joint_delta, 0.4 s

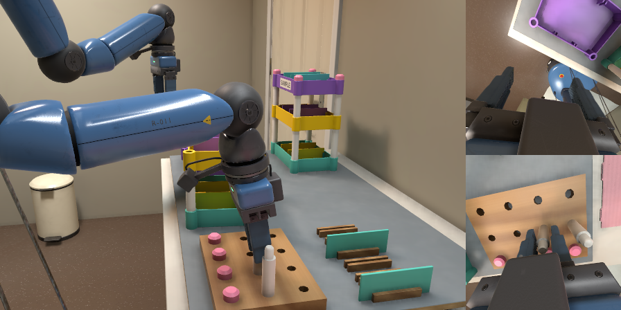R joints 0 -7 102 -3 -85 17, 426 -225 76, 16 -5 -99, -29 -96 0, 26. L joints 26 18 97 0 -115 -26, 487 412 217, 0 0 -100, 0 -100 0, 94. Torso joints 831. Base. Camera 138 -688 394, 44 85 -29, 89 -46 0

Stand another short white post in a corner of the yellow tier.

R499500509500492501474 B500500500
